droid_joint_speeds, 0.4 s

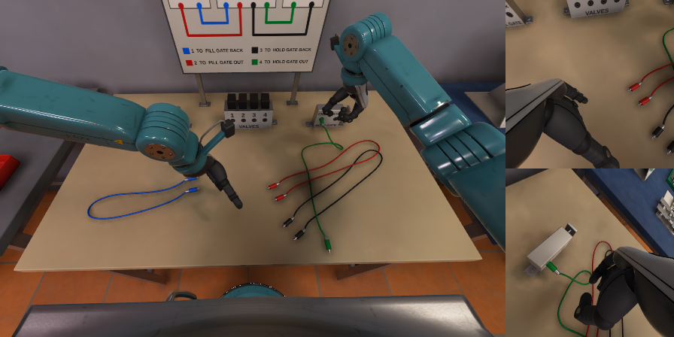R joints 69 24 -45 72 43 -115 117, 584 -240 112, -1 42 -91, 0 -91 -42, 10, tips 17 29 106, 18 65 107, 6 44 74. L joints 104 34 -114 123 -103 56 -54, 364 43 88, -43 -53 -73, -72 -29 63, 72, tips 15 12 123, 16 -105 124, 6 -43 75. Torso joints 297. Base. Head -1 56. Camera 143 -2 520, 56 -1 -83, -2 -100 0

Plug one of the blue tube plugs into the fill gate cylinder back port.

[0.00, 0.01, 0.01, 0.02, 0.00, -0.02, 0.01, 0.89, 0.000, 0.000, 0.000, 0.000, 0.000, 0.000, 0.000, 0.000, 0.000, 0.48, -0.21, -0.34, 0.12, -0.59, 0.51, -0.09, 0.25, 0.000, 0.000, 0.000, 0.000, 0.000, 0.000, 0.000, 0.000, 0.000, -0.004, 0.000, 0.000, 0.000, 0.00, 0.00]
